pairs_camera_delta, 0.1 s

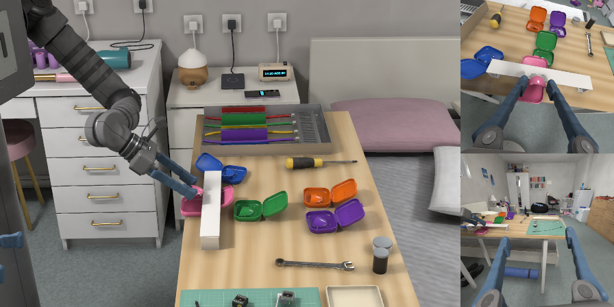R -417 194 1247, 100 2 6, 5 31 -95, 124. L -100 81 1636, 78 55 31, 1 47 -88, 43. Camera 1695, -3 -88 -47

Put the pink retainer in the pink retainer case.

L: position x=-12 y=-7 z=+9 rotation rx=+0.1 ry=-3.4 rz=+9.2 grip=-4
